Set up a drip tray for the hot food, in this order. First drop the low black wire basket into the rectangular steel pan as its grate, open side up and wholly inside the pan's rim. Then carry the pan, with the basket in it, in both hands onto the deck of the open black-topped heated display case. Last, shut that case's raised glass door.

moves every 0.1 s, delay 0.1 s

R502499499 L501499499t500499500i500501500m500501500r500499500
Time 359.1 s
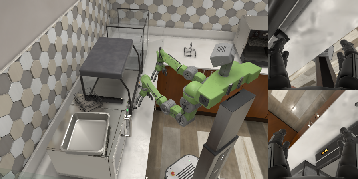C541 R561810655500600500419500441126t518426647i518574647m482574647r482426647e620763607 L525838599500600500581500559126t518574647i518426647m482426647r482574647e570796539

L502498499500499503500t500494500i500506500m500506500r500494500
L503497498501497506500t500488500i500512500m500512500r500488500e508502497
L505495497502495510500t500489500i500511500m500511500r500489500
L506492496502493514500t500491500i500511500m500511500r500489500
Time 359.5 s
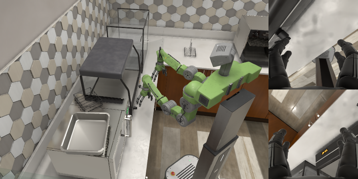C541 R561810655500600500419500441126t518426647i518574647m482574647r482426647e620763607 L526837599492600501578506562110t518563647i518437647m482437647r482563647e573797537

L507489494503492516500t500494500i500511500m500511500r500489500
L507485493505492517500t500495500i500511500m500511500r500489500
L506482490506491516500t500495500i500511500m500511500r500489500
L506479488507490515500t500493500i500511500m500511500r500489500
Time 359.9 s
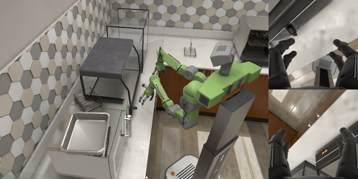C541 R561810655500600500419500441126t518426647i518574647m482574647r482426647e620763607 L528831596467594506566518573089t518555647i518450647m482450647r482550647e582803530

L506477486508490514500t500492500i500511500m500511500r500489500
L505475483509490514500t500492500i500512500m500512500r500488500
L505472481509490513500t500491500i500512500m500512500r500488500
L505470479510490512500t500491500i500505500m500505500r500495500
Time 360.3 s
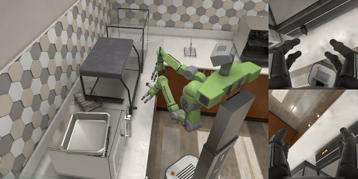C541 R561810655500600500419500441126t518426647i518574647m482574647r482426647e620763607 L529821590450586511552520583068t518546647i518462647m482462647r482538647e587806523

L504468477511490511500t500492500i500505500m500505500r500495500
L503467475511489510500t500489500
L502466474512489509500t500496499i500509498m500509498r500491498
L502466472512489509500t500486497i500523494m500523494r500477494
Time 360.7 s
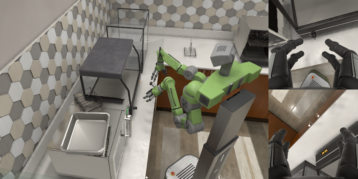C541 R561810655500600500419500441126t518426647i518574647m482574647r482426647e619763607 L530807580435574516536511593050t518534647i518468647m482468647r482532647e592808514

L501465471513488508500t500499500i500501500m500501500r500499500
L500465470513488507500t500500501i500492502m500492502r500508502
L499465469513488507500
L499465468514488506500i500494501m500494501r500506501
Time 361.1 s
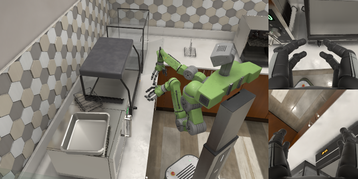C541 R561810655500600500419500441126t518426647i518574647m482574647r482426647e619763607 L530791568424562519520495598042t518531647i518472646m482472646r482528646e595808507

L498466468514488505500
L496467468514488504500
L495468469514488504500
L494469471514488503500
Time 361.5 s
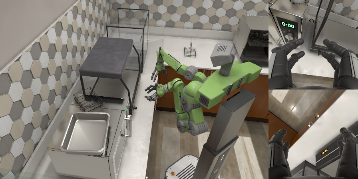C541 R561810655500600500419500441126t518426647i518574647m482574647r482426647e619763607 L528776554417552518504474596046t518531647i518469647m482469647r482531647e596807504

L492469474514487503500
L489470476514487502500
L484471479514487501500
L479471484515487501500
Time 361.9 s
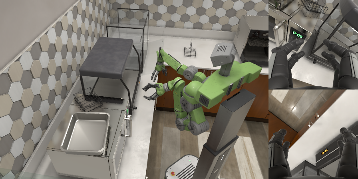C541 R561810655500600500419500441126t518426647i518574647m482574647r482426647e619763607 L523763543412547512488454588046t518531647i518469647m482469647r482531647e594805507

L471473489515487500500
L463474492514488498500
L456477496514488497500
L451481498514489496500
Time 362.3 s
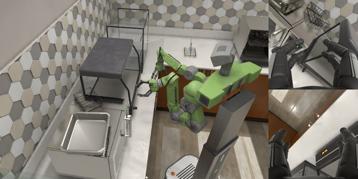C541 R561810655500600500419500441126t518426647i518574647m482574647r482426647e619763607 L508751538412547505471437572046t518531647i518469647m482469647r482531647e583797517

L447486498513490494500
L446490498513490493500
L447493498513489493500
L449495498513489492500
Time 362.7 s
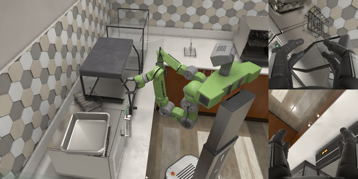C541 R561810655500600500419500441126t518426647i518574647m482574647r482426647e620763607 L485747538417555501453429552046t518531647i518469647m482469647r482531647e564785522

L452498499513490492500
L455499500513490492500
L458501500513489492500
L462502500512489492500
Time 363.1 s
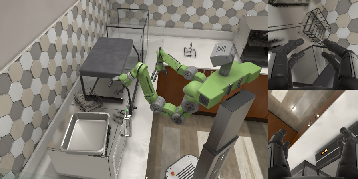C541 R561810655500600500419500441126t518426647i518574647m482574647r482426647e620763607 L462747537427568499434429525046t518531647i518469647m482469647r482531647e543771523

L466502501512489492500
L468503503512488493500
L471504504511487493500
L474504505511487492500
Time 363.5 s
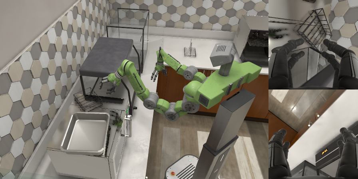C541 R561810655500600500419500441126t518426647i518574647m482574647r482426647e620763607 L448748537435576499424435503046t518531647i518469647m482469647r482531647e534764523

L477505506511487492500
L480506507510487493500
L483506508510486493500
L486506509510485492500
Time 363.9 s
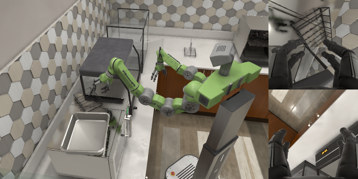C541 R561810655500600500419500441126t518426647i518574647m482574647r482426647e620763607 L438751539445584499419446478046t518531647i518469647m482469647r482531647e525754524

L489507511509485493500
L492508513508485493500
L495509514507485493500
L498509514506486494500
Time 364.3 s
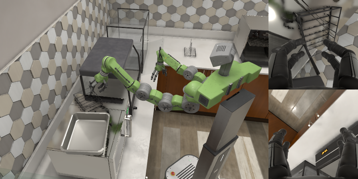C541 R561810655500600500419500441126t518426647i518574647m482574647r482426647e620763607 L432755544458591498422462450046t518531647i518469647m482469647r482531647e519742526

L501508512505488495500
L503505508504491496500
L503503505502494498500
hold
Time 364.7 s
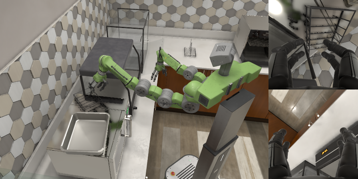C541 R561810655500600500419500441126t518426647i518574647m482574647r482426647e620763607 L432757548464593498428470438046t518531647i518469647m482469647r482531647e519738528

hold
hold
hold
L504499499
L505498499
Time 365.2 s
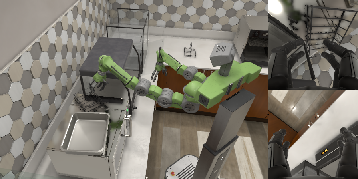C541 R561810655500600500419500441126t518426647i518574647m482574647r482426647e620763607 L432758549464593497428470437046t518531647i518469647m482469647r482531647e519737528

L505498499
hold
hold
L503500499t500499500i500501500m500501500r500499500
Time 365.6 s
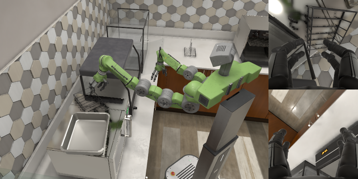C541 R561810655500600500419500441126t518426647i518574647m482574647r482426647e620763607 L432757549464593497428470437046t518531647i518469647m482469647r482531647e519738528

L503506499t500494500i500505500m500505500r500495500
L502514500501501500500
L501519500t500494500i500505500m500505500r500495500
L500520499t500494500i500505500m500505500r500495500
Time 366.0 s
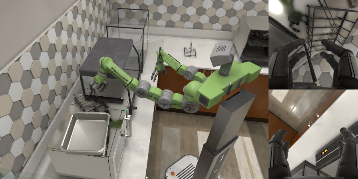C541 R561810655500600500419500441126t518426647i518574647m482574647r482426647e620763607 L432762549464593498428471437037t518526647i518473647m482473647r482527647e519741528

L500520499t500494500i500505500m500505500r500495500
L500520499t500494500i500505500m500505500r500495500
L501517499t500494500i500505500m500505500r500495500
L501513500t500494500i500505500m500505500r500495500
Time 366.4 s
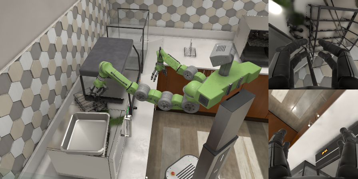C541 R561810655500600500419500441126t518426647i518574647m482574647r482426647e620763607 L431771549464593498428471437023t518518647i518479647m482479647r482521647e518748528

L502507500500501500500t500494500i500506500m500506500r500494500
Lt500494500i500506500m500506500r500494500
L503499499t500494500i500506500m500506500r500494500
Lt500494500i500506500m500506500r500494500
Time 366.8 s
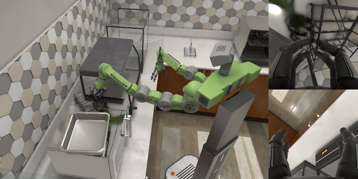C541 R561810655500600500419500441126t518426647i518574647m482574647r482426647e620763607 L431774549464593499427471438007t518510647i518486647m482486647r482514647e518751528

L503499499t500494500i500506500m500506500r500494500
Lt500500499i500506500m500506500r500494500
Li500501499m500501499r500494499
Lt500487494i500516492m500516492r500485493
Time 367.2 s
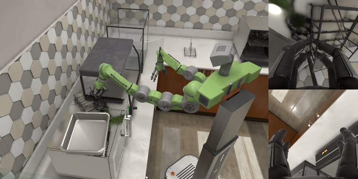C541 R561810655500600500419500441126t518426647i518574647m482574647r482426647e620763607 L431774549464593499427471438002t518509647i518490648m482490648r482509647e518751528

Lt500475487i500530482m500530482r500471482
Lt500469481i500540472m500540472r500462471
Lm500539472
Lm500538473
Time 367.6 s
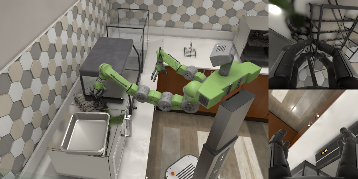C541 R561810655500600500419500441126t518426647i518574647m482574647r482426647e620763607 L430774549464593499427471438000t518506646i518492646m482493646r482507646e518751528

L503497499m500537473
hold
L503497499
hold
hold
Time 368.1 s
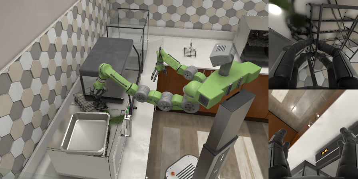C541 R561810655500600500419500441126t518426647i518574647m482574647r482426647e620763607 L431774549464593499427471438000t519505646i518492646m482493646r482507646e518751528

hold
L504491499
L504484499
L505474498
L508468494500501501500
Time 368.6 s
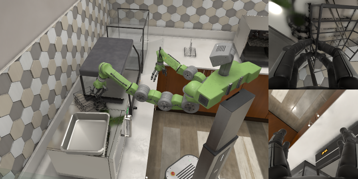C541 R561810655500600500419500441126t518426647i518574647m482574647r482426647e620763607 L431771549464593499427471438000t519505646i518492646m482493646r482507646e518749527

L514462485500504501500
L519463474499506500500
L519467464499508500500
L516473457500509500500
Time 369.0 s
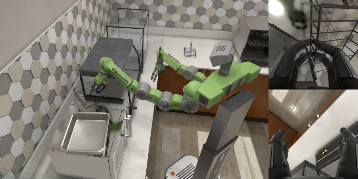C541 R561810655500600500419500441126t518426647i518574647m482574647r482426647e620763607 L436755541464593501423471443000t519505646i518492646m482493646r482507646e520741521

L512482453500509500500e508488471
L508489450500510500500e509487469
L506494449499510500500e506490468
L504497448499510500500e505492469
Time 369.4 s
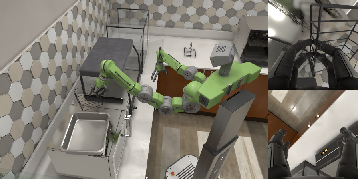C541 R561810655500600500419500441126t518426647i518574647m482574647r482426647e620763607 L439748520464593507416471454000t519505646i518492646m482493646r482507646e523737508

L503501448499510500500e503495469
L502503449500510500500e501499470
L502504449500510501500e499500470
Re498500501 L502504449500510501500m500536474r500462471e498499470
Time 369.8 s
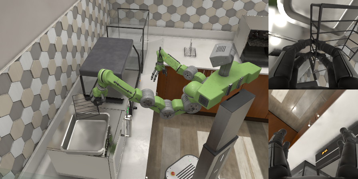C541 R561810655500600500419500441126t518426647i518574647m482574647r482426647e620763607 L439750498466593512410471468000t519505646i518492646m482493646r482507646e524735494

L503504448499511501500
L505503449499511501500
L507502450500511501500
L507500454500511501500
